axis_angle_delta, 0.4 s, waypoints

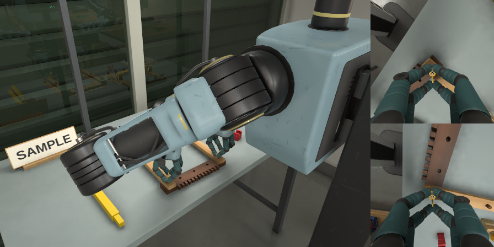R 354 -80 56, 0 0 -100, 98 18 0, 0, tips 18 -7 131, 19 7 131, -19 5 130, -19 -5 130. L 372 140 56, 0 -1 -100, 76 65 0, 0, tips 19 6 130, 19 -7 130, -19 -4 130, -19 6 131. Base. Camera -173 542 641, 65 -57 -50, -65 -76 1

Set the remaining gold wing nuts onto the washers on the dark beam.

right position: -0.4 0.1 0.0; rotation: 0.01 -0.01 -1.00 58.4; thumb: 0.0 1.2 -0.5; index: 0.2 -1.9 -1.1; middle: 0.0 -1.6 -0.9; ring: 0.0 1.6 -0.9
left position: -0.4 -0.2 0.0; rotation: 0.00 0.00 -1.00 58.9; thumb: -0.1 -1.2 -0.6; index: 0.0 2.2 -1.3; middle: 0.0 1.9 -1.1; ring: 0.0 -2.0 -1.2
base: 0.0 0.0 0.0
